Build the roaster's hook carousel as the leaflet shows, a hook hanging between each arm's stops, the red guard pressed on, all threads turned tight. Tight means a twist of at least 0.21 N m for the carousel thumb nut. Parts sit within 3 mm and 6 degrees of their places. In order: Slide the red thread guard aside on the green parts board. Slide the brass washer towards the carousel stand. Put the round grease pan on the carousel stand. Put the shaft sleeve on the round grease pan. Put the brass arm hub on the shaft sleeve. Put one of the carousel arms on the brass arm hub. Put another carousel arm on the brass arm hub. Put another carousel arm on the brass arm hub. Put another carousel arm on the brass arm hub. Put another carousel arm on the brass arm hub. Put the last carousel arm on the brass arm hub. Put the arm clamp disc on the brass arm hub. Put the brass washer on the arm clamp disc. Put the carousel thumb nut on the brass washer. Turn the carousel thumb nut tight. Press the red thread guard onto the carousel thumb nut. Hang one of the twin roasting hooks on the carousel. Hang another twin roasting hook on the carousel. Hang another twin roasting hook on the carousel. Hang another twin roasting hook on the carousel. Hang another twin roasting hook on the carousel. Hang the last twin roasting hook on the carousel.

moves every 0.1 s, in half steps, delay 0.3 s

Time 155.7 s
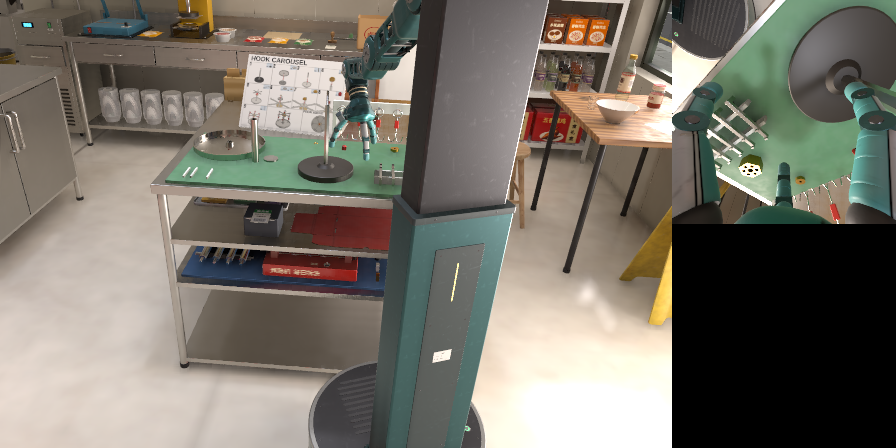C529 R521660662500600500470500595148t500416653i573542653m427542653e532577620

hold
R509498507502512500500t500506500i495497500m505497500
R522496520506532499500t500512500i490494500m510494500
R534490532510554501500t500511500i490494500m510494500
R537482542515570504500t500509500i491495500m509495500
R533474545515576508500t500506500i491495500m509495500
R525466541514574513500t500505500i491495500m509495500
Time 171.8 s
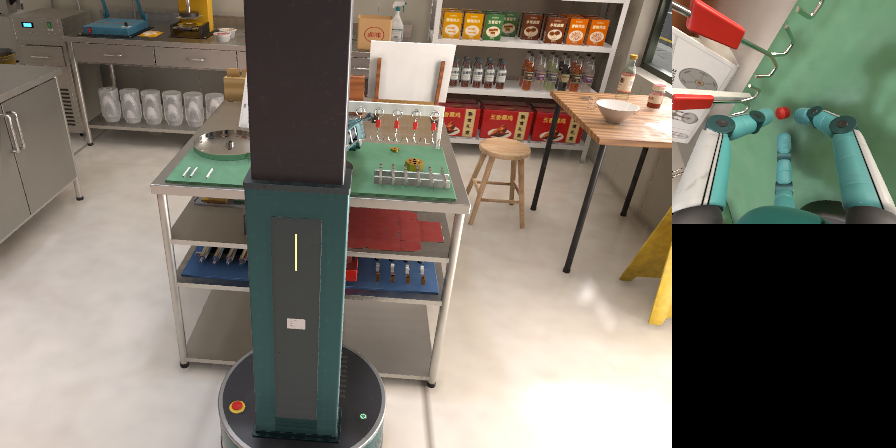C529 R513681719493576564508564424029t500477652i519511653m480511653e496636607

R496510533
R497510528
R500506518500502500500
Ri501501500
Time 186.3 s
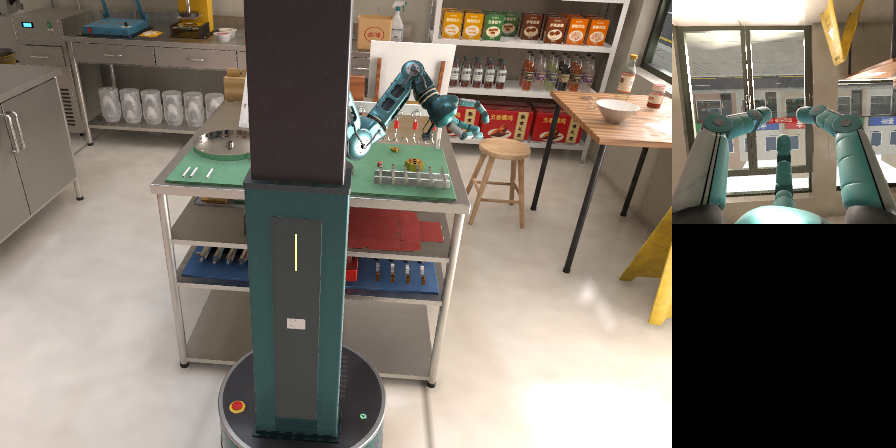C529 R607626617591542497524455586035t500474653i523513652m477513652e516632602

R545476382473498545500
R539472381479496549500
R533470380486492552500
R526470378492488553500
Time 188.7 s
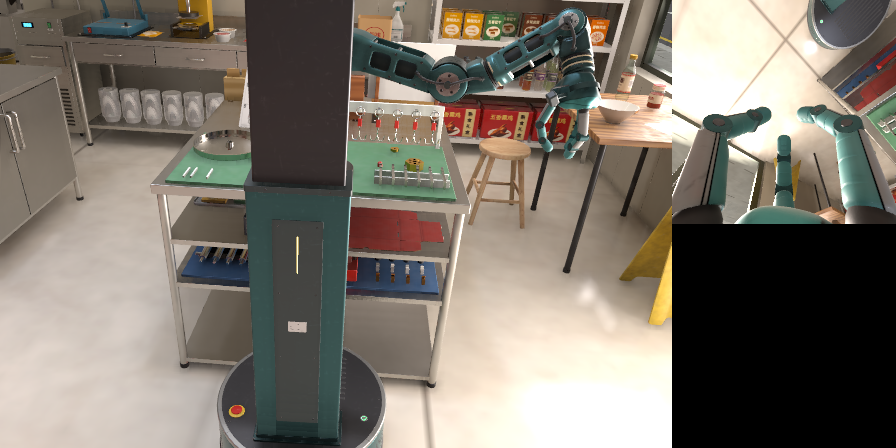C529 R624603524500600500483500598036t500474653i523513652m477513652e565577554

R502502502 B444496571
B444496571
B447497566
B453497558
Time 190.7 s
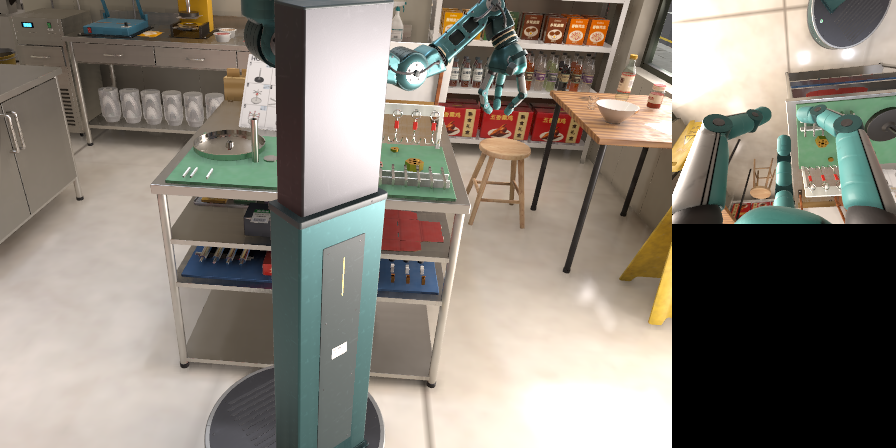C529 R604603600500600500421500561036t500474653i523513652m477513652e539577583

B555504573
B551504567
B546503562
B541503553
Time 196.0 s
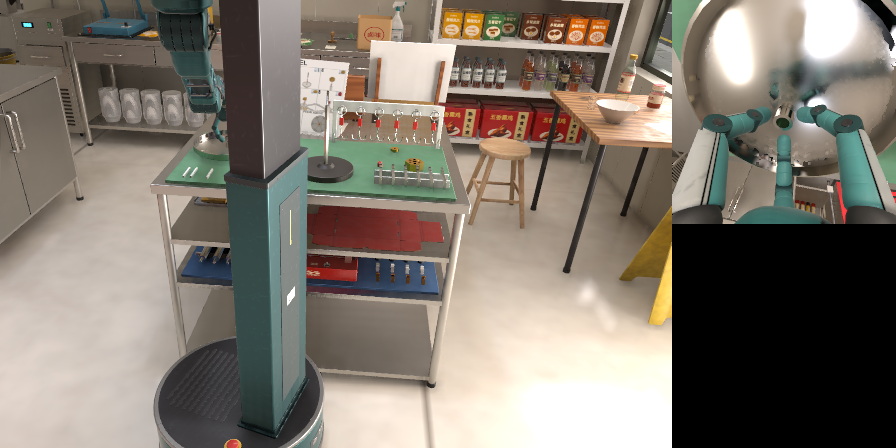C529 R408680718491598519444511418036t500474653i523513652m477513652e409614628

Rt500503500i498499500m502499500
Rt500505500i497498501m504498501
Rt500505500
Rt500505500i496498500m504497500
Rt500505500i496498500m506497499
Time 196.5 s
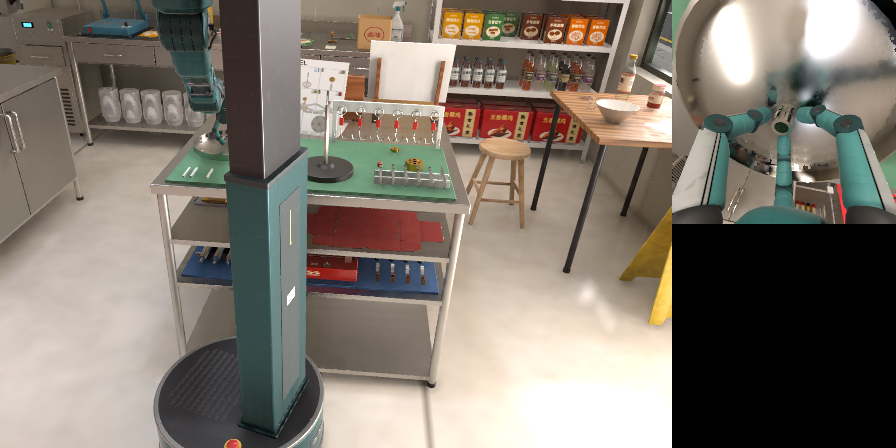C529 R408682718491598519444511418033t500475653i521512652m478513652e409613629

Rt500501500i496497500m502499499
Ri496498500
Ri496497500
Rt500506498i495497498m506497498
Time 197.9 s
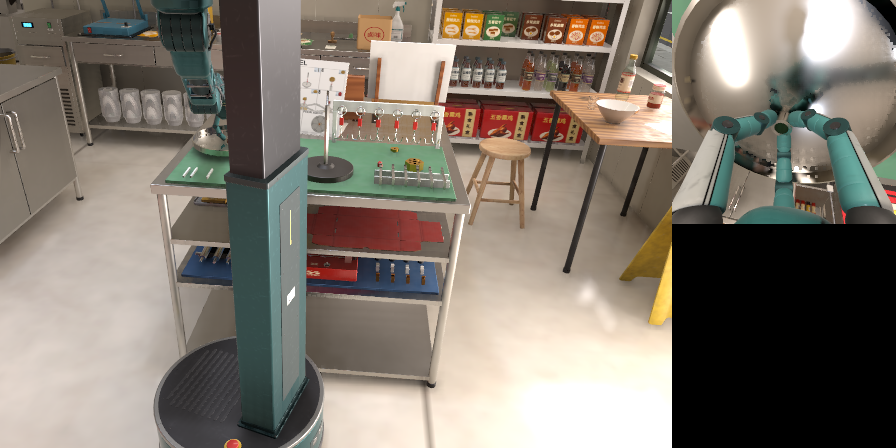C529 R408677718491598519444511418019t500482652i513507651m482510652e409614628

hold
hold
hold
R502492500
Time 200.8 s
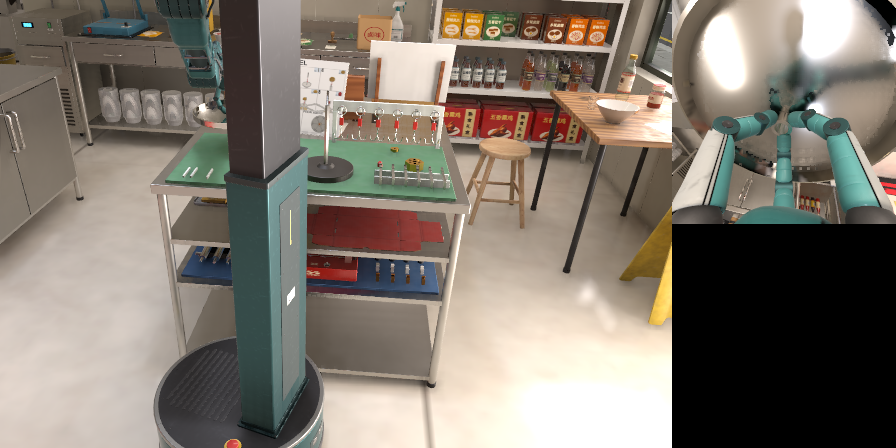C529 R410653720493598519441511420018t500482652i512507651m482510652e410595629

R584442462494524499500t499523487i475488484m528480479
R586446458496524500500t499523487i476489484m529480479
R587448454496524500500t499523487i476489484m529480479
R585448452498524500500t499523487i476489484m529480479
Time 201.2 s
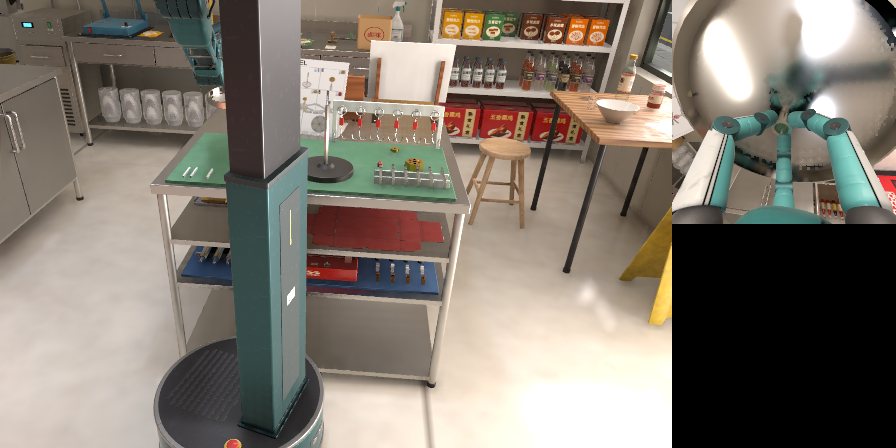C529 R426634716499599517428511431018t500482652i512507651m482510652e415594630

R585448452500524498500t499523487i476489484m529480479
R583450450500524498500t499523487i476489484m529480479
R583452448500522498500t499523487i476489484m529480479
R582454446500522498500t499523487i476489484m529480478
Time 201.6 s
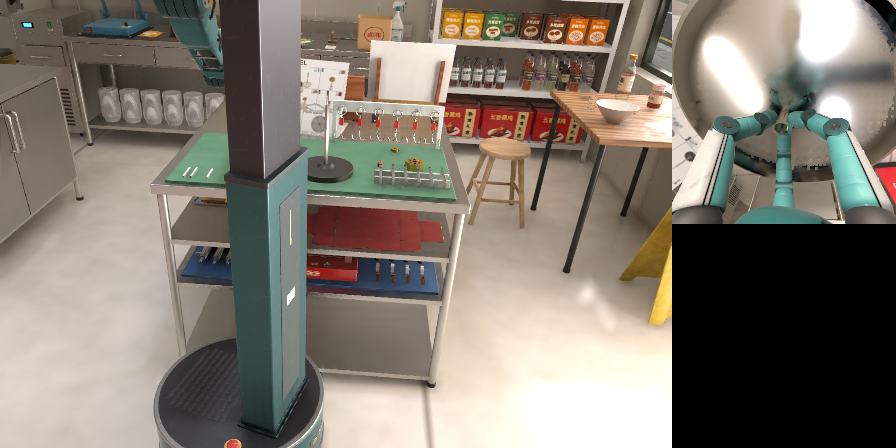C529 R445623707501599515417509445018t500482652i512507651m482510652e423595629

R584458442502522498500t499523487i476489484m529480478
R584462440502522498500t499523487i476489484m529480478
R583472436500524498500t499523487i476489484m529480478
R583478434500524500500t499523487i476489484m529480478
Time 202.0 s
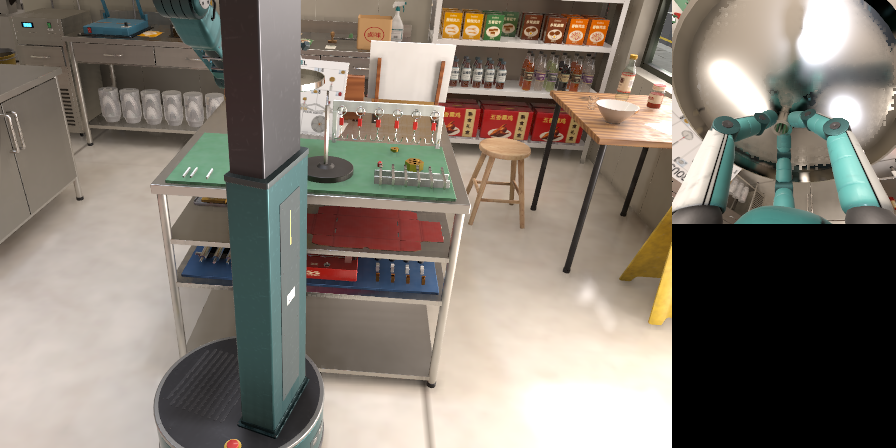C529 R463614696505599515409510460018t500482652i513507651m482510652e431596627

R583484432500522502500t499523487i476489484m529480478
R575486437502520502500t499523487i476490484m529480478
R562490447506516503500t499523487i476490484m529480478
R542502461506510503500t499523487i476490485m529480478
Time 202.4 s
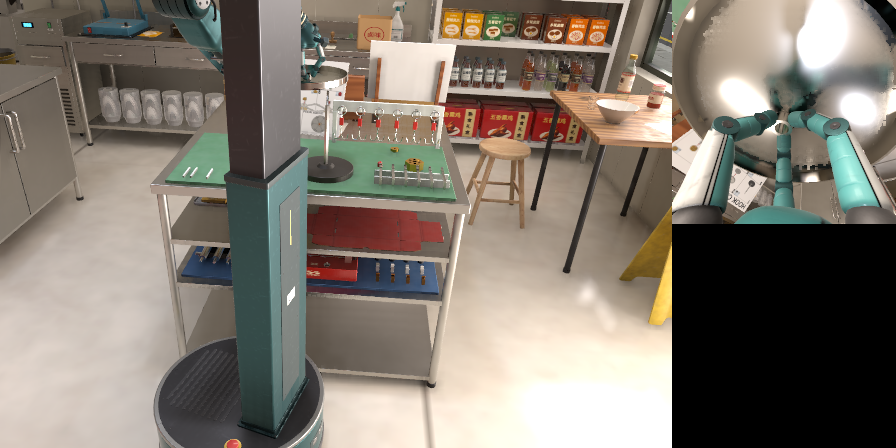C529 R482608683508599514403511477018t500482652i512507651m482510652e440596624

R518522480t499523487i476490485m529480478
R502536496t499523487i476490485m529480478
R496540500t499523487i476490485m529480478
R498540500t499523487i476490485m529480478
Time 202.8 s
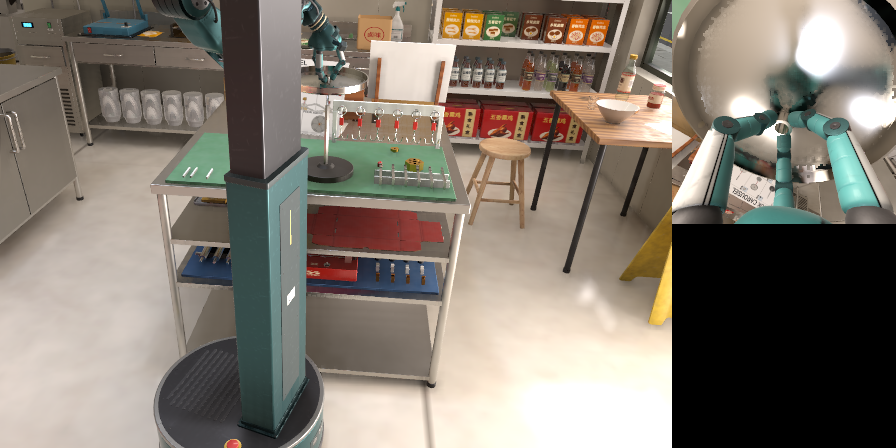C529 R495607672507598517401509489018t500482652i513507651m482510652e448597618

R500538498t499523487i477490485m529480478
R500528498t499523487i477490485m529480478
R500512498t499523487i477490485m529480478
Rt499523487i477490485m529480478
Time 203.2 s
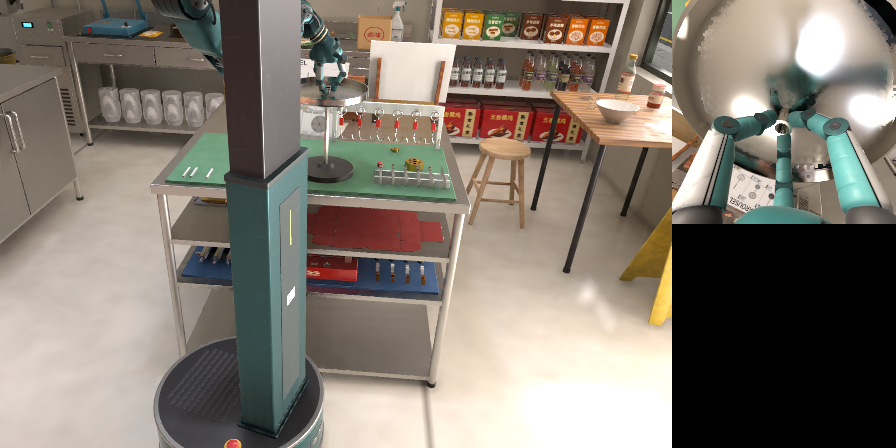C529 R496617671507598517401509489019t500482652i513507651m482510652e446602614

Rt499523487i477490485m529480478
Rt499523487i477491486m529480478
R500498498500502500500t499523487i477491486m529479478
R502504498498502500500t499523487i477491486m529479478
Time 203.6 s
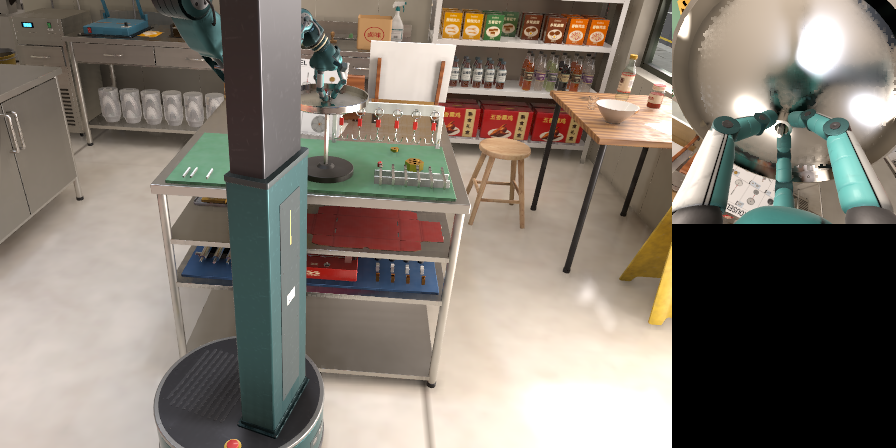C529 R496621671507598517401509489019t500482652i513507651m482510652e445603613

R502512498t499523487i477491486m529479478
R500516498t499523487i477491486m529479478
R498520498t499523487i477491486m529479478
R498526498t499523487i477491486m529479478
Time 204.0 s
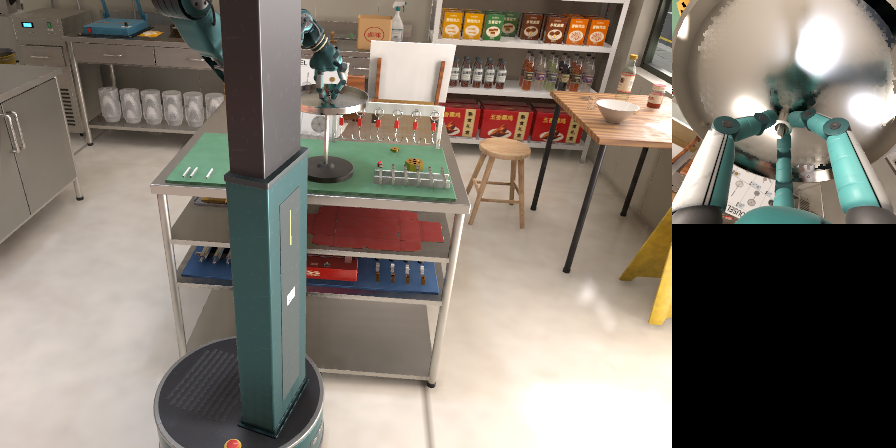C529 R496622671507598516401509490019t500482652i513507651m482510652e445603613

R500530498502500498500t499523487i477491486m529479478
R500530496507500495500t499523487i477491486m529479477
R498526496517500492500t499523487i477491486m529479477
R497522494525500489500t498523487i477491486m529479477
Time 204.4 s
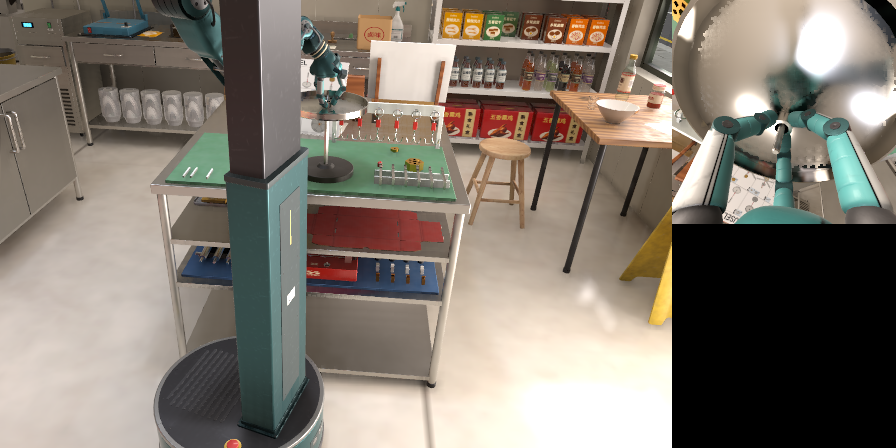C529 R496628671507598516401509490019t500482652i513507651m482510652e444605611

R499518494529500489500t498523487i477491486m529479477
R500518496529500489500t498523488i477491487m529479478
R500530496523500489500t498523487i478492487m529479477
R500548498t498523487i478492487m529479477
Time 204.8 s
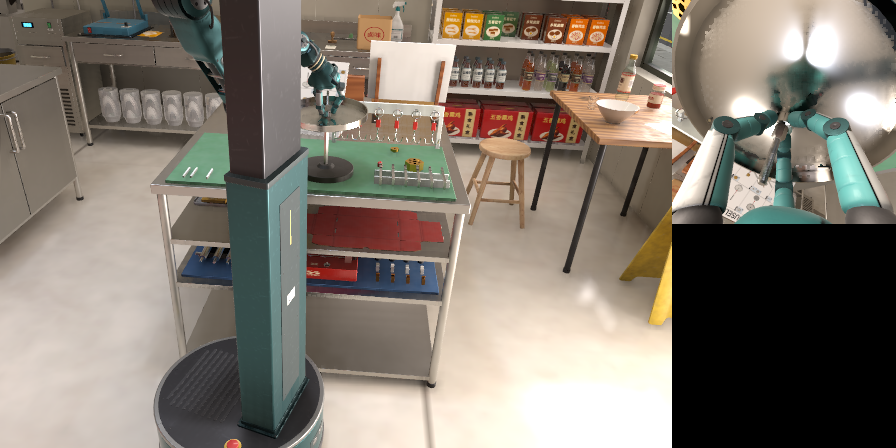C529 R496634671511596524401514491019t500482652i513507651m482510652e440611604

R500564500t498523487i478492488m529479477
R500568500502500500500t498523487i479492488m529479477
R500570500t498523487i479493489m529479477
R500568500t498523487i479493489m529479477
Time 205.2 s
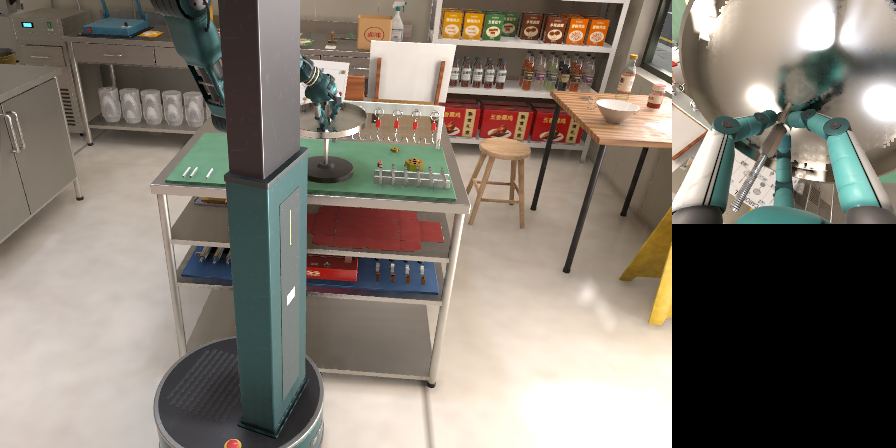C529 R496640670519590540403523494019t500482652i512507651m482510653e435617594

R500570500t498523487i479493489m529478477
R500568500t498523487i479493489m529478477
R500562500t498523487i479493489m529478477
R500554498t498523487i479493489m529478477
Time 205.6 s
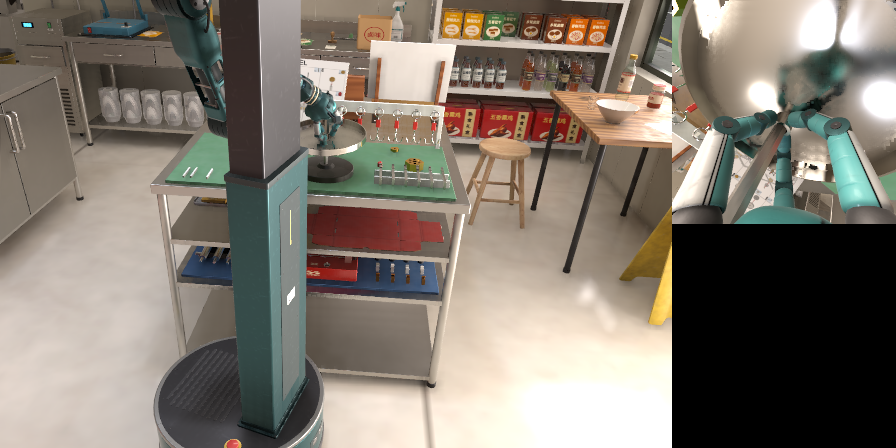C529 R496653670518589541403523494019t500482652i513507651m482510653e433618591

R500542498t498523487i479493489m529478476
R500528498t498523487i479493489m529478476
R500516498t498523487i479493489m529478476
R500512498t498523487i479494490m529478477
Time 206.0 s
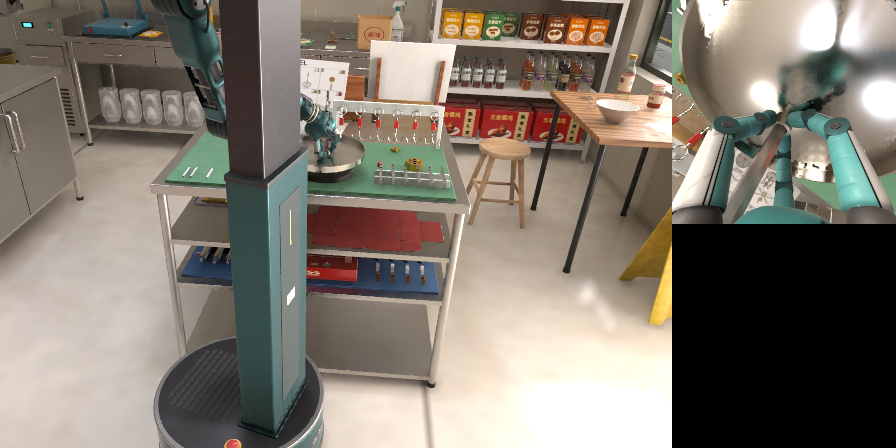C529 R496669670519589541403523494019t500482652i513507651m482510653e432619590

R500512498t498523487i480494490m529478476
Rt498523487i480494490m529478476
Rt498523487i480494490m529478476
Rt498523487i480494490m529478476
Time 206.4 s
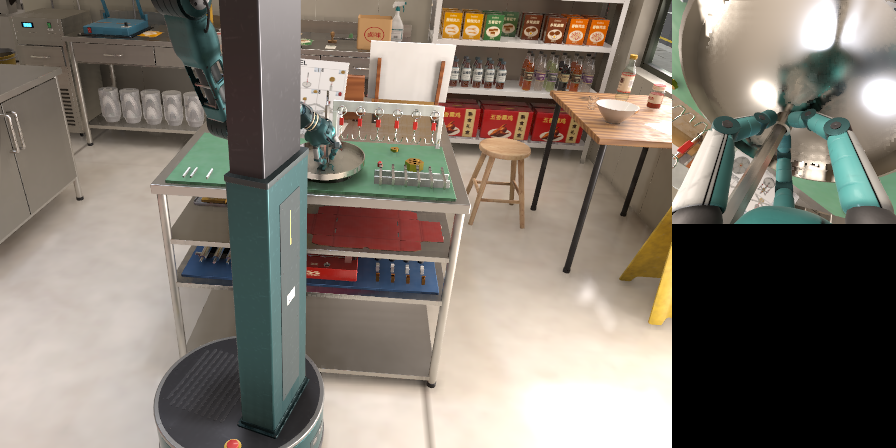C529 R496674670519589541403523494019t500482652i512507651m482510653e432619591

Rt498523487i480494490m529478476
R500506500t499513494i489497496m518487489
Rt500501500i499500500m502499500
Rt500499500i501500500m499500500
Rt500499499i502501500
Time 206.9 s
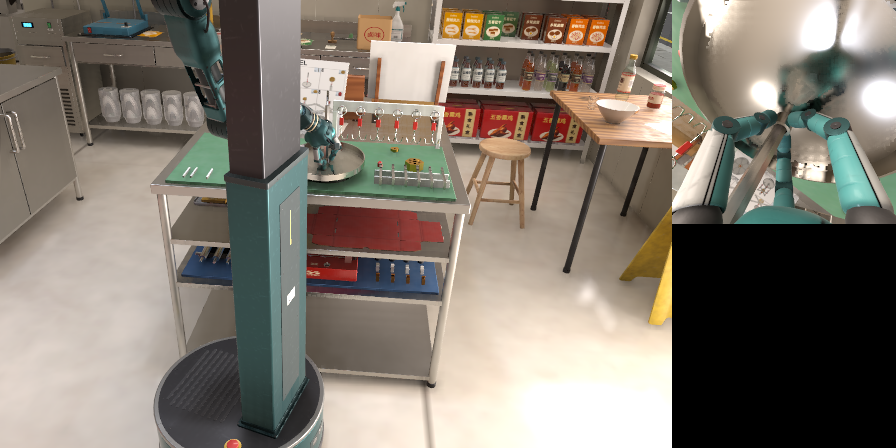C529 R496674670519589541403523494019t500482652i512507651m482510653e432618591

Rt500499499i503502501m499500499
R500504500t500498499i504502501m499501499
Rt500497500i506503502m498501500
Ri506504502m498501500
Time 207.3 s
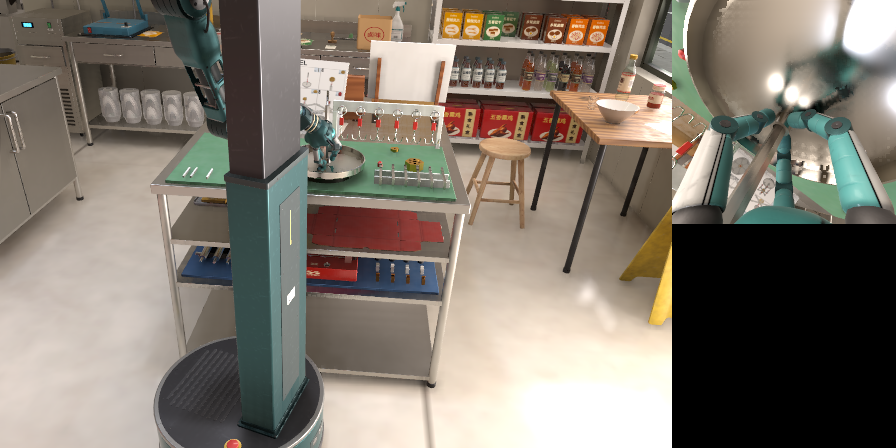C529 R496675670519589541403523494023t500479653i512507650m479512653e432618591

Rt500499500i507504502m499500500
Ri507504503m501500500
R500500498t500497500i512507504m499501500
R500494498i515509504
R495482491t500496500i516510504m498501500
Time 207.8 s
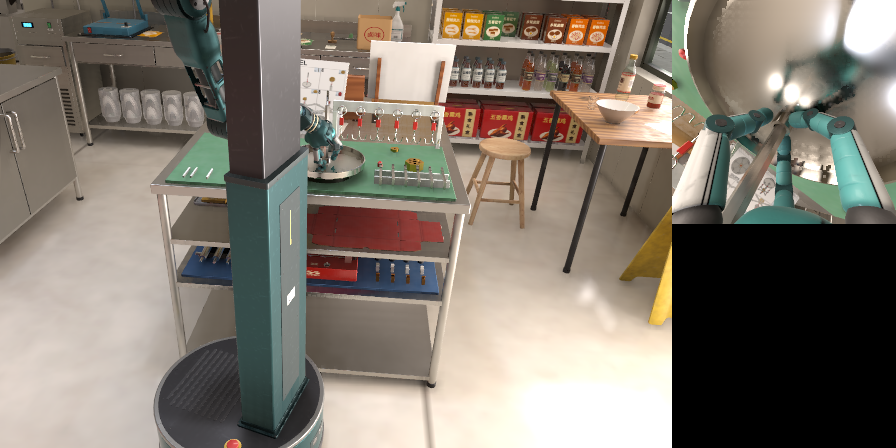C529 R496675671519589542403523494027t500476652i514508649m478513653e432618591

R489468475i515509503
R482456464498500500500i510506502
R475448461494498501500i497499500
R457448475488492501500i493496499
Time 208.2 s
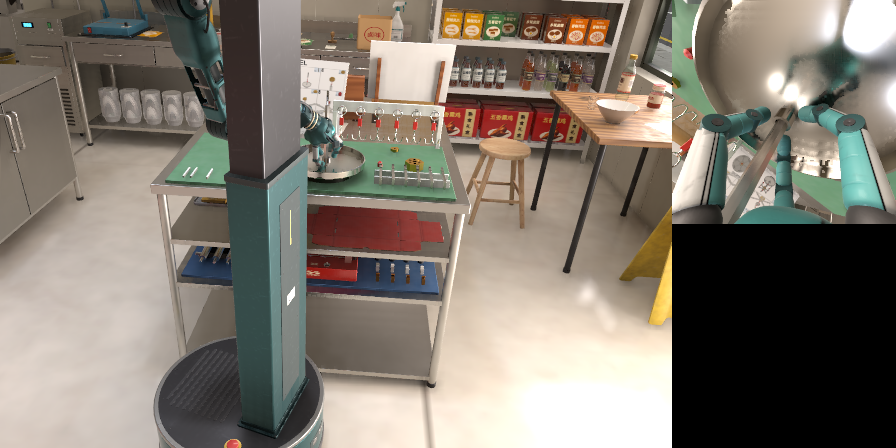C529 R496673670519589541403523494038t500473652i525514652m477514653e432619590

R426452504482484504500i492496498
R403456531478474504500i495497499
R393456548478464504500
R390456557478458504500
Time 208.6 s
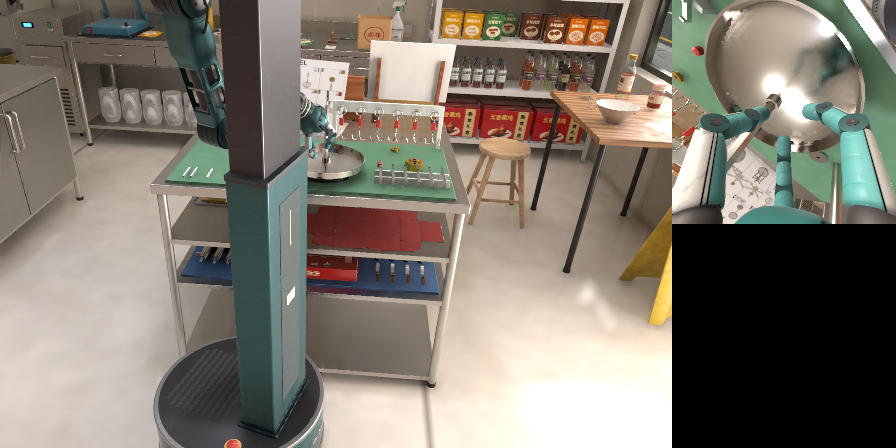C529 R487661663517591537403522489042t500472652i528516653m476514653e427621584

R388452563482454502500
R388450563484450500500
R390450561485448496500
R396452556485448494500
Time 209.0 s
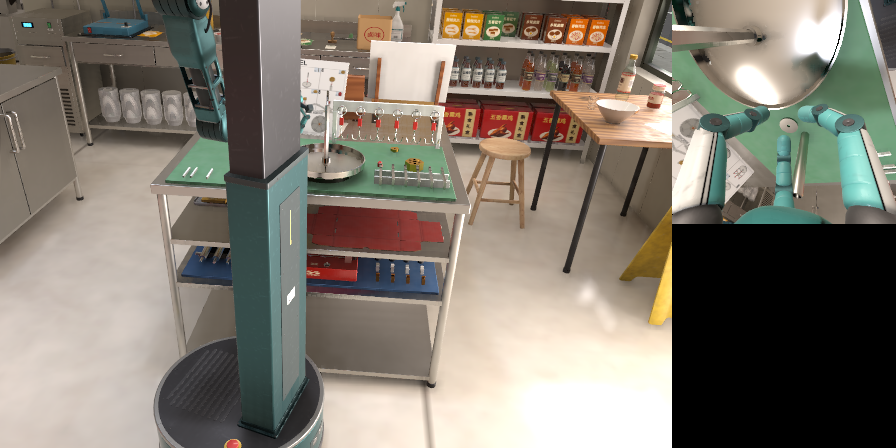C529 R464651673507597525409516461039t500472652i524514652m476514653e425620590

R407456547485450490500
R429470534489460489500
R462498518493478493500
R489514505496490496500
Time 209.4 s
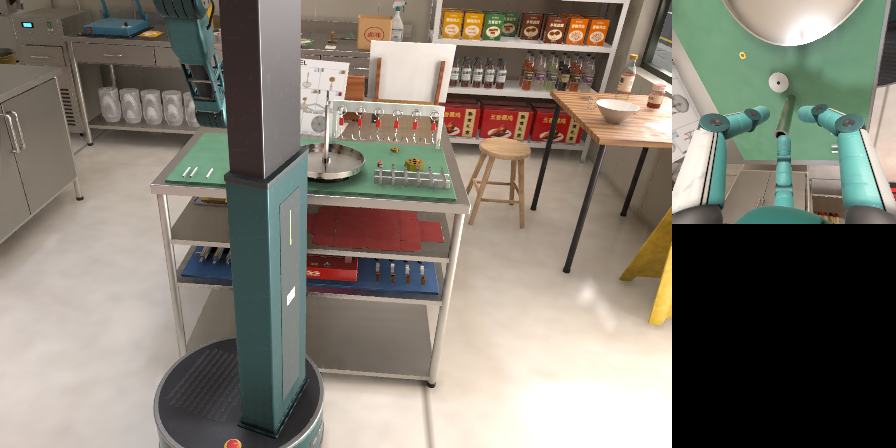C529 R443642684503599516428514432039t500472652i524514652m476514653e421615603

hold
R502504498500500500500
R500502500
hold
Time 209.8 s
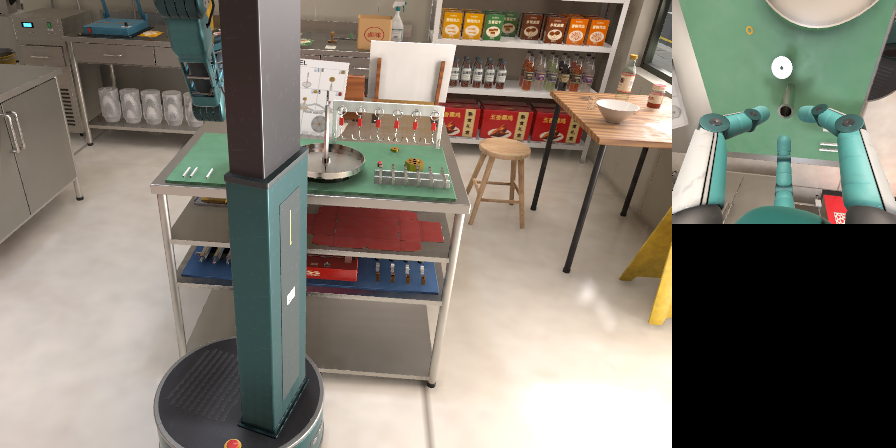C529 R434640688507599510445512418039t500472652i524514652m476514653e418613608

R500506500
R504520502
R506530501t500501500i499499500m502499499
R504532500t500505498i493496497m508495496
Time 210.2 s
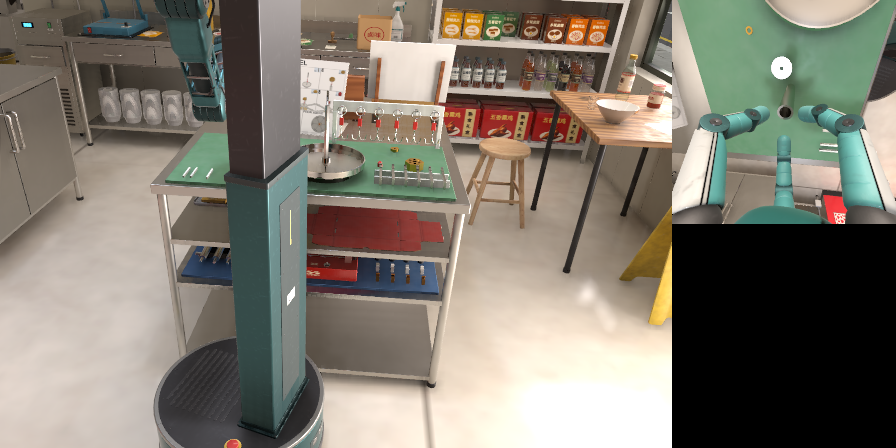C529 R434641689507599510445513418039t500472652i524514652m476514653e418613608

R502530500t500504500i497498500m504498500
R500528500t500503501i498499501
R500522500t500498501i501501501m498501501
Rt500507497i491495496m509495496
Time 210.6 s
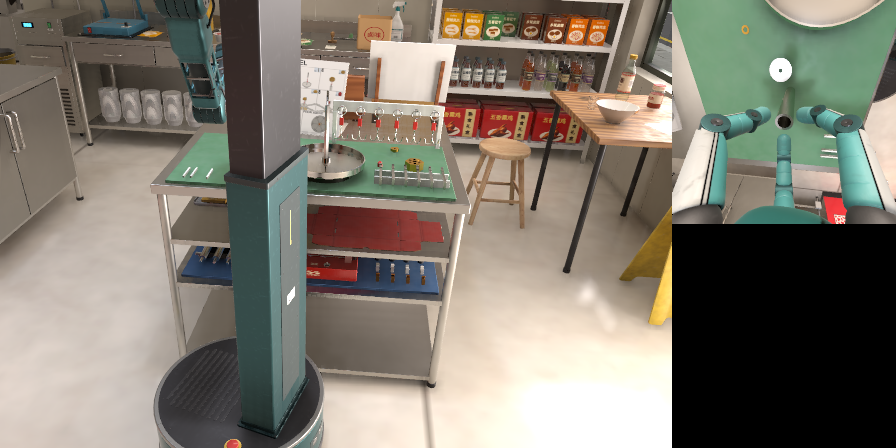C529 R435647689507599510444512418031t500475651i521512651m480511651e418614606

R500502498t500502500i499499500m501500500
Rt500504499i496498499m504498499
Rt500508497i489494495m511494495
Rt500518491i477487486m523487486
